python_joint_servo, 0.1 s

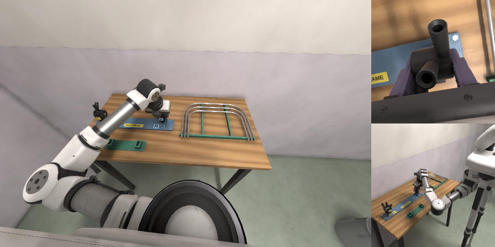R joints -84 82 78 122 103 87 -37, 692 173 84, 37 0 -93, 3 -100 1, 48. Torso joints 563. Base. Camera 247 7 551, 65 6 -76, 9 -100 0
arm.servo_j([-1.474, 1.432, 1.357, 2.131, 1.806, 1.517, -0.647])
arm.gripper.move(0.048)
torso.move(0.563)
base.move(0.000, 0.000, 0.000)

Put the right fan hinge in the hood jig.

arm.servo_j([-1.476, 1.427, 1.366, 2.133, 1.814, 1.513, -0.647])
arm.gripper.move(0.030)
